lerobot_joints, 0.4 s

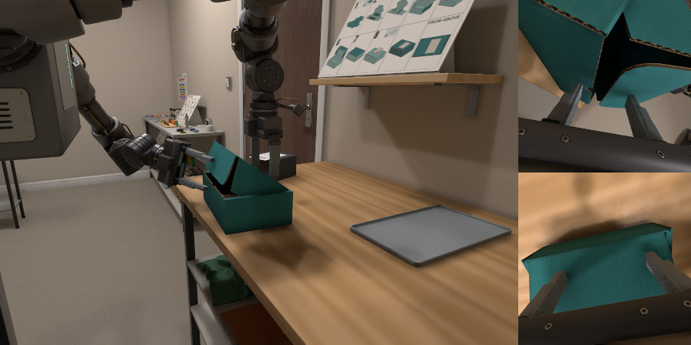R joints 107 3 -115 90 -65 17 1, 527 -40 118, 1 0 -100, -7 -100 0, 110. L joints 28 38 -86 135 29 -35 -55, 393 11 101, 62 -76 -18, 27 -1 96, 61. Torso joints 698. Base. Camera 200 -706 297, 41 87 -26, 90 -43 0
{"right_j1.pos": 107.2, "right_j2.pos": 2.5, "right_j3.pos": -115.2, "right_j4.pos": 90.2, "right_j5.pos": -65.3, "right_j6.pos": 16.5, "right_j7.pos": 1.5, "right_grip.pos": 100, "left_j1.pos": 28.5, "left_j2.pos": 38.0, "left_j3.pos": -86.3, "left_j4.pos": 135.4, "left_j5.pos": 29.2, "left_j6.pos": -34.8, "left_j7.pos": -55.4, "left_grip.pos": 56, "t1.pos": 697.9, "forward.pos": 0.0, "left.pos": 0.0, "turn_left.pos": 0.0}

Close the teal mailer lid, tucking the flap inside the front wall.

{"right_j1.pos": 106.7, "right_j2.pos": 2.6, "right_j3.pos": -115.3, "right_j4.pos": 91.4, "right_j5.pos": -65.1, "right_j6.pos": 15.0, "right_j7.pos": 2.6, "right_grip.pos": 100, "left_j1.pos": 33.7, "left_j2.pos": 38.6, "left_j3.pos": -88.1, "left_j4.pos": 136.1, "left_j5.pos": 23.7, "left_j6.pos": -41.7, "left_j7.pos": -42.3, "left_grip.pos": 46, "t1.pos": 697.6, "forward.pos": 0.0, "left.pos": 0.0, "turn_left.pos": 0.0}
